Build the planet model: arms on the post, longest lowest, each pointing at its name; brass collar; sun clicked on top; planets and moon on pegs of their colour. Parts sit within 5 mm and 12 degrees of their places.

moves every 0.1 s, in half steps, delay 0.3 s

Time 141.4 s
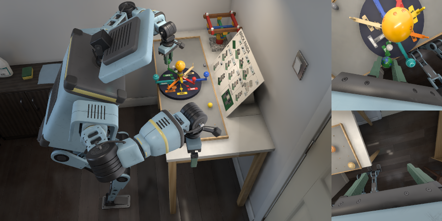C551 R519745404499600500510500401110e452695367 L499787581501600500437500422028e443740634

L500512500
L500510500
L500508500
L500508500
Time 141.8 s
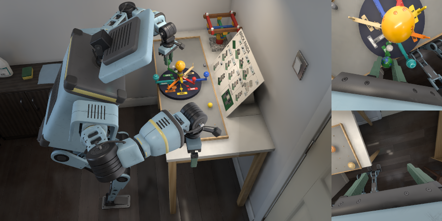C551 R519745404499600500510500401110e452695367 L499789581501600500437500422028e443740634

L500508500
L500508500
hold
hold
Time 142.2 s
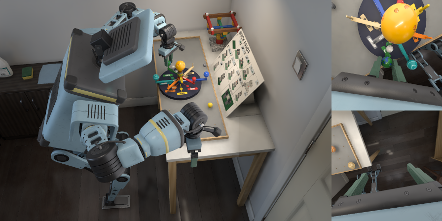C551 R519745404499600500510500401110e452695367 L499791581501600500437500422028e443741634

L500500500500500500509
hold
hold
hold
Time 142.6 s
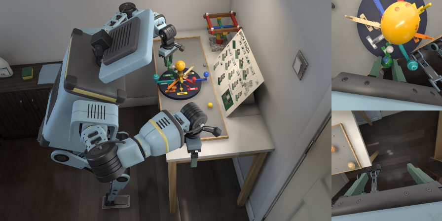C551 R519745404499600500510500401110e452695367 L499792581501600500437500422032e443741634

hold
L500484498
L502456498
L512428488500496500500
L527408473500492500500
L550420449500488502500e573464460
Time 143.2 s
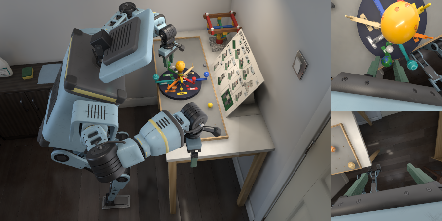C551 R519745404499600500510500401110e452695367 L499790581501600500437500422037e443741634

L572452426500482502500e594470441
L585486414500478500500e598480427
L587514411500476500500
L587536413500476500500
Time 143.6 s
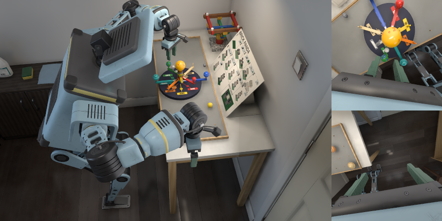C551 R519745404499600500510500401110e452696367 L507772573500600499443500418037e458733625

L585550414500478498500
L582556418500478498500
L578564420500480498500
L576570422500480498500
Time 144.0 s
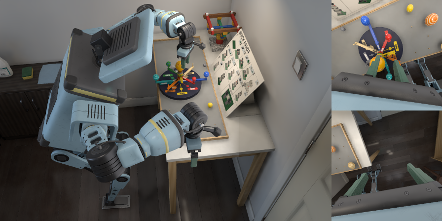C551 R519745404499600500510500401110e452695367 L524774556499600500457499410037e473733612

L574576426500480498500
L568582432500482498500
L562588440500484498500
L545578455500488498500
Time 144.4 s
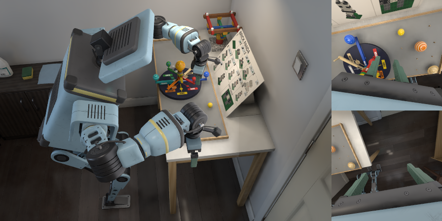C551 R519745404499600500510500401110e452695367 L541787538499600500472500404037e486738591

L525558477500494498500
L512536492
L506518498
L502508500
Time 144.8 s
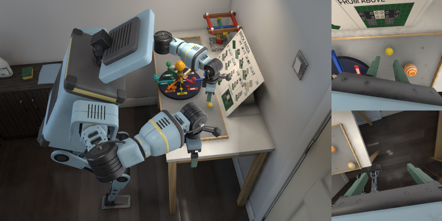C551 R519745404499600500510500401110e452695367 L554804525499600500483500401037e492746570

hold
hold
L500504500500498500497
L500522500500498500496
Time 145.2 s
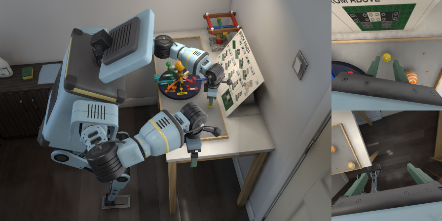C551 R519745404499600500510500401110e452695367 L556809524500600500484500401037e493749567

L498538500500500498500
L498538500
L500526500
L500514500
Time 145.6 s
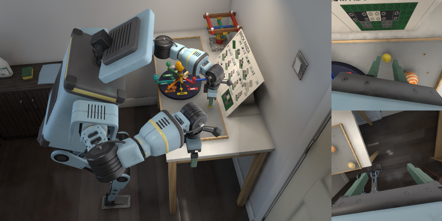C551 R519745404499600500510500401110e452695367 L556811524500600500485500401033e492750567

hold
hold
L500500500500500500497
L500500500500500500496
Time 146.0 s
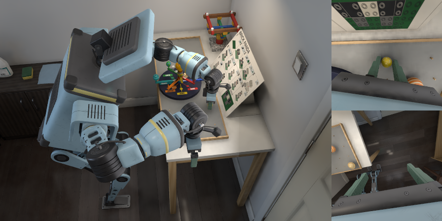C551 R519745404499600500510500401110e452695367 L555817524501600500485500401033e492753567

L500500500500500500497
hold
L500500500500500500497
hold
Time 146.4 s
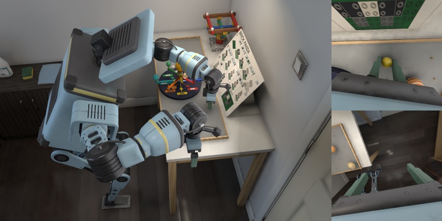C551 R519745404499600500510500401110e452695367 L556817524501600500485500401029e492753567

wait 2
L500476500
L500446500
L502416500
L500398500
L500388500
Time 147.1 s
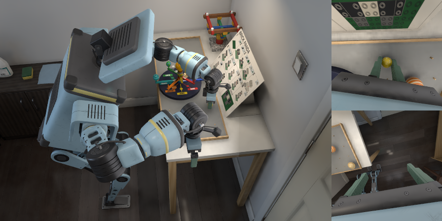C551 R519745404499600500510500401110e452695367 L556814524501600500485500401026e492750568

L496394504
L478416515500496502500
L455444533500490502500
L432466552500486500500
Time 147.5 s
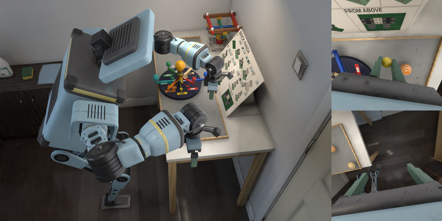C551 R519745404499600500510500401110e452695367 L556791524501600500485500401026e493739570

L414482563500484500500e465490609
L406496569500482502500e453498613
L404506569500482502500e447504604
L410514563498482502500
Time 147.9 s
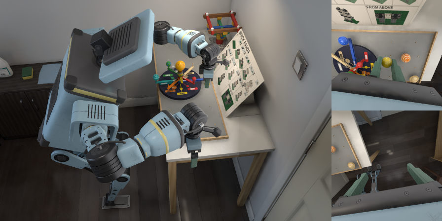C551 R519745404499600500510500401110e452695367 L546780530501600500491500400026e490735582

L420518558498484502500
L443522540500488502500
L465522523500492502500
L484516510
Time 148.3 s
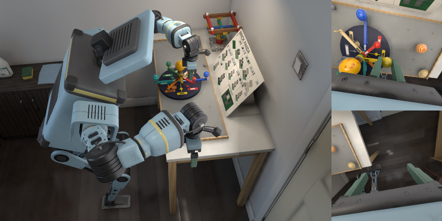C551 R519745404499600500510500401110e452696367 L526781545502600500504500400026e478735605

L496510504
hold
L500502500
hold
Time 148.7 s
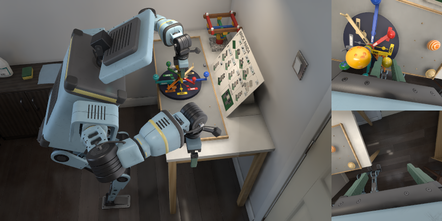C551 R519745404499600500510500401110e452696367 L517784551501600499511499401026e472738613

hold
L500504500
L500508500502500502500
L500510500
L500510500
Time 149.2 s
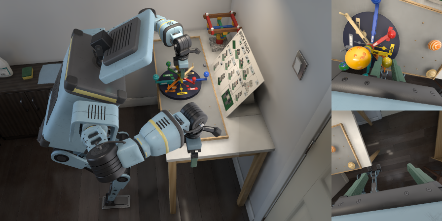C551 R519745404499600500510500401110e452696367 L517785551501600499511499401026e472738613

L500508500
L500508500
L500510500
L500510500
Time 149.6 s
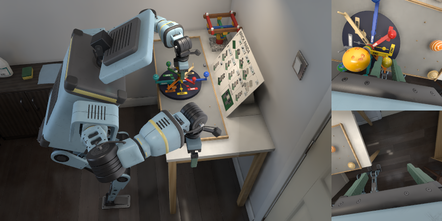C551 R519745404499600500510500401110e452696367 L517787551500600500511500401026e472739613

L500508500
hold
hold
L500500500500500498509
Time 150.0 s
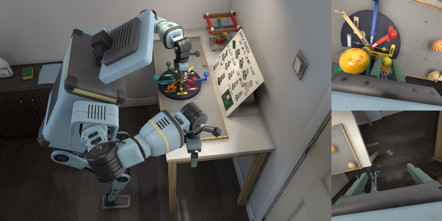C551 R519745404499600500510500401110e452696367 L517789551500600500511500401026e472740613

hold
hold
L500484502
L502458502
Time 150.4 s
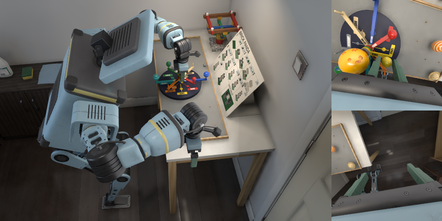C551 R519745404499600500510500401110e452696367 L517790551501600500511500401035e472740613

L510436512
L521424531500500502497
L540444559500500502496
L558484584
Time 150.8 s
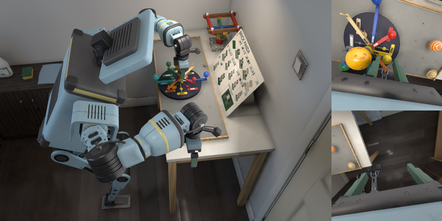C551 R519745404499600500510500401110e452696367 L518781552501600500511500401035e472737613

L565520596e488504514
L565542598
L563554592
L561564588
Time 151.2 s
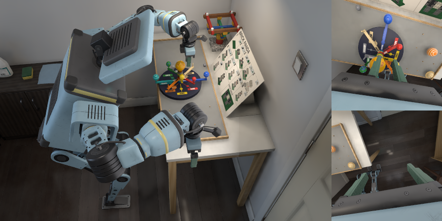C551 R519745404499600500510500401110e452696367 L527775566500600500511500401031e470734615

L559570586500500498497
L560574584500500498497
L556578580
L550578572
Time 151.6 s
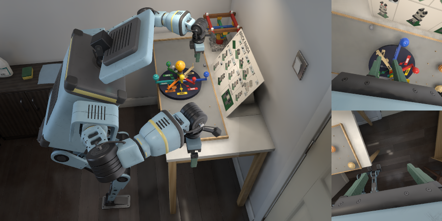C551 R519745404499600500510500401110e452696367 L543789589499600499511499401028e471740615

L538568555
L525550535
L513530518502502498500
L506514506
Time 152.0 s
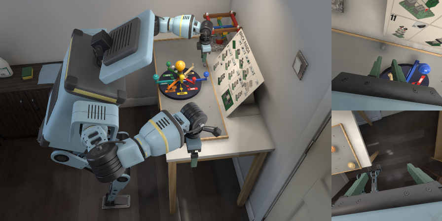C551 R519745404499600500510500401110e452696367 L552803603499600499511499401028e475745610

L502506500
hold
L500502500
L500502500
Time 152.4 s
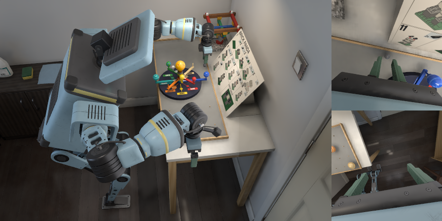C551 R519745404499600500510500401110e452696367 L555809607500600500510500401028e478748605

hold
hold
L500524498500498500497
L500544496
L498544498
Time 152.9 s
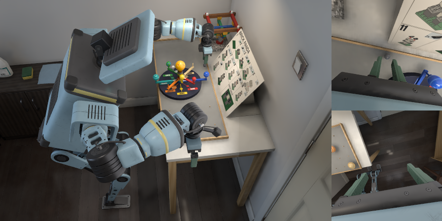C551 R519745404499600500510500401110e452696367 L555809607500600500510500401028e478749605

L500530500
L500516500
L500504500
hold
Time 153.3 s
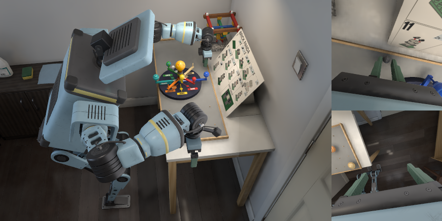C551 R519745404499600500510500401110e452696367 L555817606500600500511500401025e478753604

L500500500500500500497
L500500500500500500496
L500500500500500500497
hold
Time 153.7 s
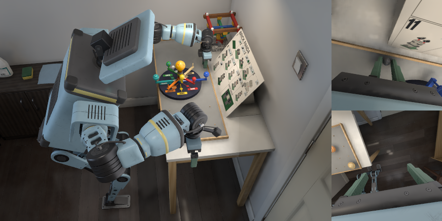C551 R519745404499600500510500401110e452696367 L555818606500600500511500401025e478753604

L500500500500500500497
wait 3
L500472500
L500440500
L500406502
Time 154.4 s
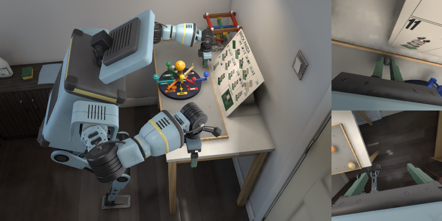C551 R519745404499600500510500401110e452696367 L555818606500600500511500401018e478753604

L500388500
L500380500
L496386498500502500500
L478412487500516500500
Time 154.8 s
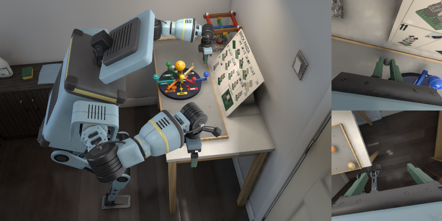C551 R519745404499600500510500401110e452696367 L555803606501600500511500401018e478744606

L459444475500532500500
L439470464500546500500e452488553
L425482456500554500500e444492556
L413492449500562502500e444500552
